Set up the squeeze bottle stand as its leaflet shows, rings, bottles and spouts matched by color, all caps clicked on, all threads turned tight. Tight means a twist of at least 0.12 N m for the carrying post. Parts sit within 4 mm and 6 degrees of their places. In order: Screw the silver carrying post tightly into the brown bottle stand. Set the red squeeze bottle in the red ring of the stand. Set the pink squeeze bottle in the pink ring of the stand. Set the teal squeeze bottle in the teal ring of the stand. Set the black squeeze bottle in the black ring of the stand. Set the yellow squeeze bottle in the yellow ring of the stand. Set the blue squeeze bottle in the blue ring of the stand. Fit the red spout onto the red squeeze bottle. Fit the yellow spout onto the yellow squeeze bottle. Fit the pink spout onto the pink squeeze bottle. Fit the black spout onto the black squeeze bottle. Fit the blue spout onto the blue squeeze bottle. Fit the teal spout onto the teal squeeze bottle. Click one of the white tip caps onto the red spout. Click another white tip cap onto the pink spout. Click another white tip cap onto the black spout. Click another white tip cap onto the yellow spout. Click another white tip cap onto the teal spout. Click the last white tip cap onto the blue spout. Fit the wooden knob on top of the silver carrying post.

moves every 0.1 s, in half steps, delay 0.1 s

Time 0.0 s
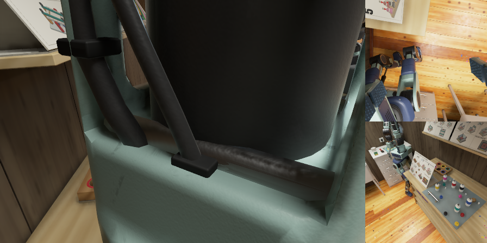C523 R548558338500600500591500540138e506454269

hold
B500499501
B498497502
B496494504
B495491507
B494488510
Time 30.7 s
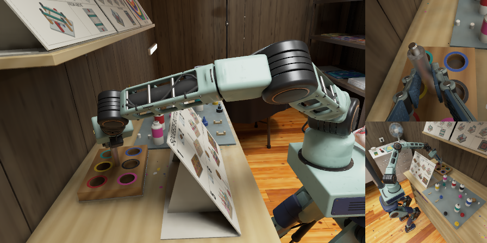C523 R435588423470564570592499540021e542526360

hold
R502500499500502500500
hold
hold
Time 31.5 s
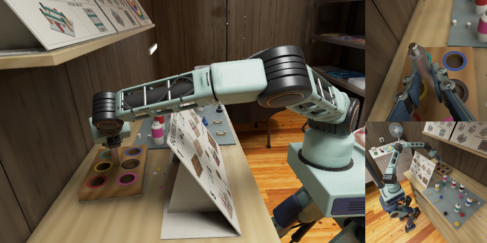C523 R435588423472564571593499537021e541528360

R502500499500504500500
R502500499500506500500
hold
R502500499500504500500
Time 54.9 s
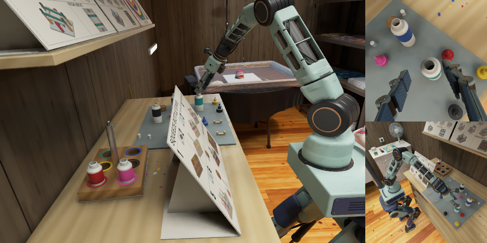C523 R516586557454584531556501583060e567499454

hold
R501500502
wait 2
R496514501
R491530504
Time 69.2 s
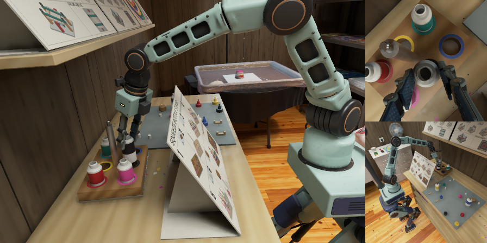C523 R447588425468593518550500586043e551499391

R498524501
R500526503
R500530500501500502500
R499534498
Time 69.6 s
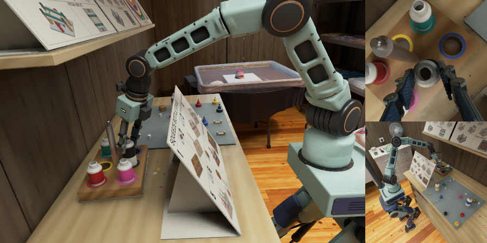C523 R447592425468593519550500586043e550500390

R500530500
R501520502
R500508500
hold
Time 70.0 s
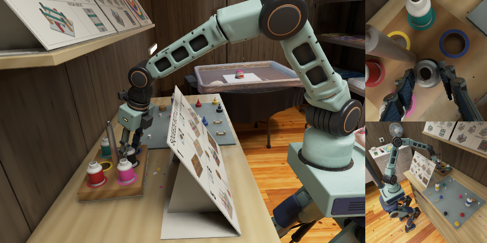C523 R447598425467592519550500586043e549501390

hold
hold
R500500500500500500510
hold
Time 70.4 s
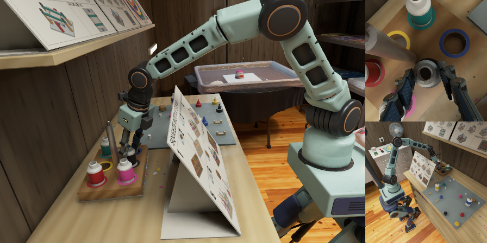C523 R447599425467592519550500586043e548501390

hold
hold
R502494499
R503482498
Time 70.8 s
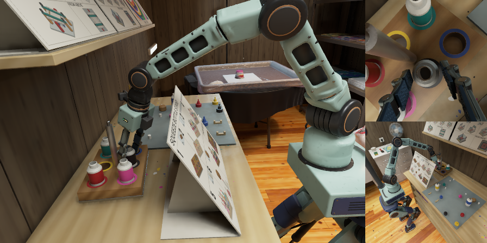C523 R447599425467592519550500586053e548501390

R506462501499500498500
R509440508499498496500
R513428528497496492507
R518428551493492490500
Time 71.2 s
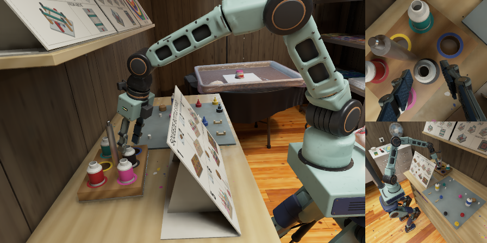C523 R449589426469593518549499587053e551499391

R523440575490488493500
R531456589489484496500
R538472594491480502500e518484554
R542484593494480505500e523484550
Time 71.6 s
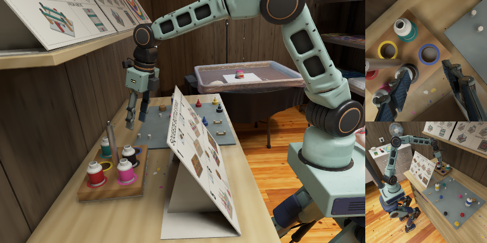C523 R455577443471595509540504592060e554494403

R548490594495480506500e525484554
R549496596494480509500e524486552
R552500593496480511500
R556504588497480510500
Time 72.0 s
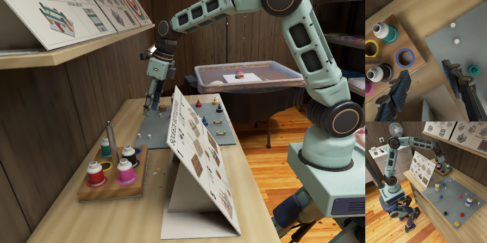C523 R465575464465594499525510596060e559491414

R565510577500480513500
R578516564503478518500
R591520549507478520500
R595524534508478521500
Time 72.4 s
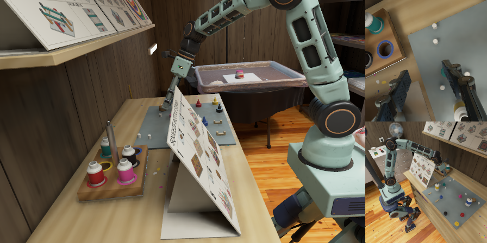C523 R481577480455589493508512599060e567488423

R597526523510478520500
R597526520510480520500
R585524514508482517500
R572522509508484514500
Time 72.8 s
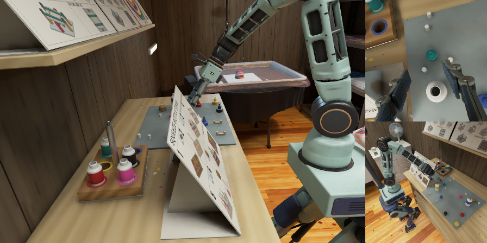C523 R502583486441581491492505600060e581484426

R553516508507488510500
R535510506504492505500
R517506502501496502500
R506502501
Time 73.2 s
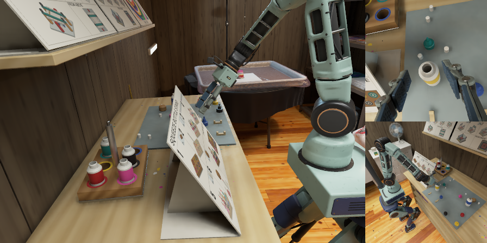C523 R512586487437577490484500599060e585484427

hold
hold
hold
R494516499
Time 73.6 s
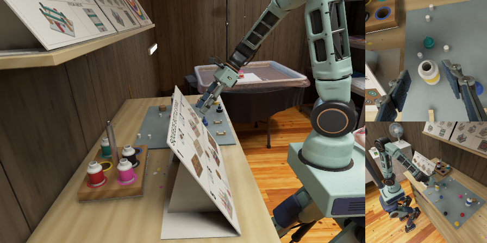C523 R512586487437577490483500599060e585484427

R487532500
R482548499
R480556497
R483548498
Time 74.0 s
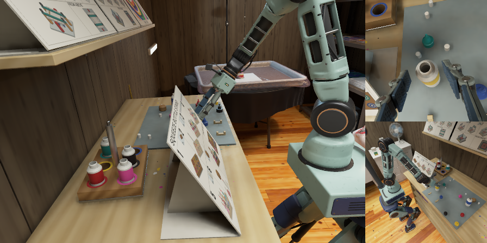C523 R510594487437577489483500599060e581485430

R489530498
R497512500
R500502500
hold
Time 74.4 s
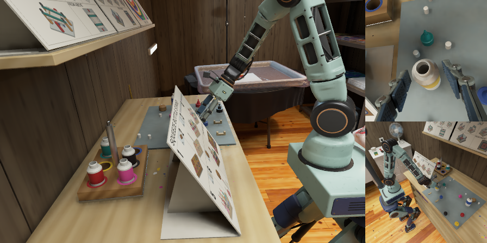C523 R507600487437577489483500599060e576487433

R500500500500498500480
hold
hold
hold
hold
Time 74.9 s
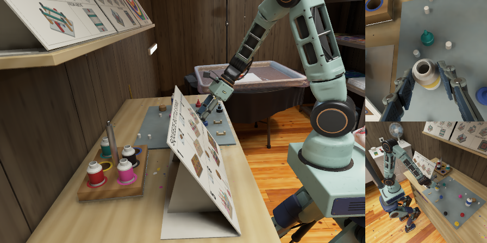C523 R507600487437577489483500598042e575487434

hold
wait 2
R494488495
R486476491
R469460486
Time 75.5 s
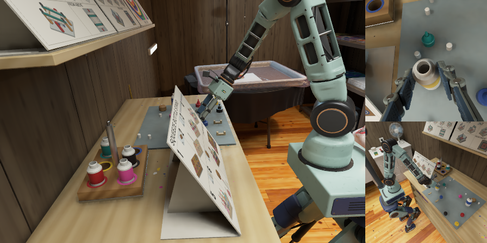C523 R507598486437577489483500598042e576487433

R450450480499498498500
R432444479496498495500
R419444478495498496500
R413448477495496496500
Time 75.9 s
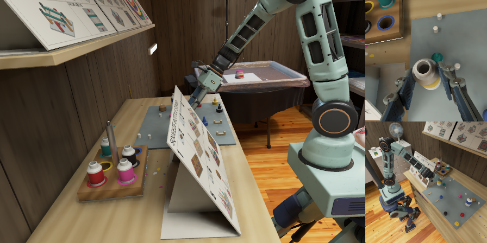C523 R494587482439578487482502598042e578485428

R410452477496496495500e461510491
R411454474496498495500
R410454467496498495500
R414456462498500497500
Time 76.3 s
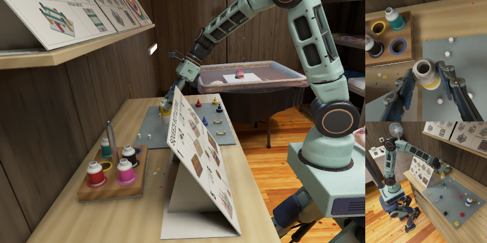C523 R477577477442580483479505598042e570487427

R418462454499500498500
R421464444500502500500
R422468439
R424474435501502502500
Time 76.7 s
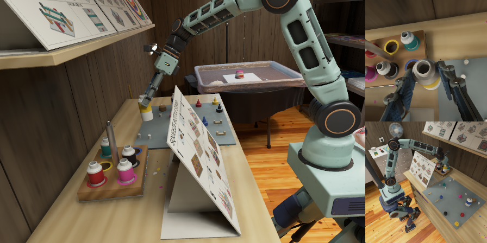C523 R457567465445581483480507598042e563490424

R424480432502502503500
R427488429502504506500
R425492426502504509500
R429500425502504509500
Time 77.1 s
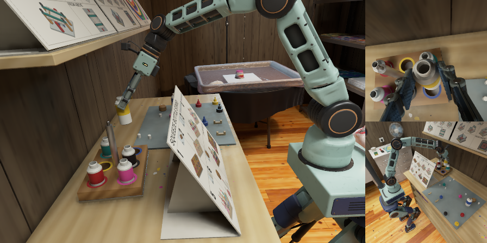C523 R440564449442580485482505598042e557492419

R433510423502502509500e474514465
R443522420503500508500
R454538422505500506500
R474558435504498505500
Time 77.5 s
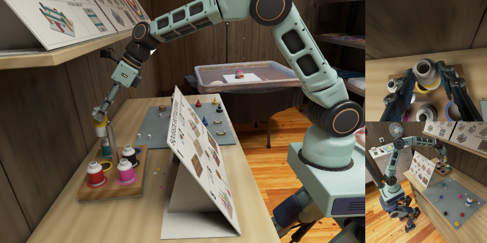C523 R426567432438578487483503598042e551496412

R493574453502494503500
R503572480502492503500
R507560500502492503500
R508540507
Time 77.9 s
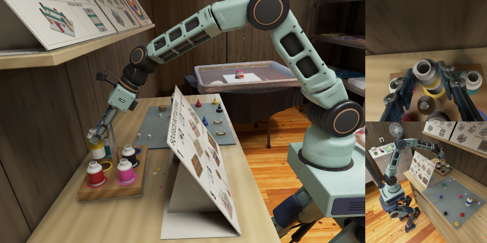C523 R424582424437576487479500598042e548498409

R505526506
R502512503500498500500
hold
hold
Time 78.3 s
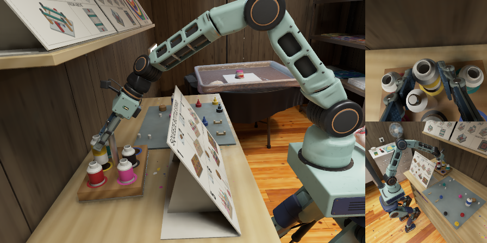C523 R425587425436576485477499597042e547499412

hold
R500510500500500497500
R502522499
R502526499
R501526502
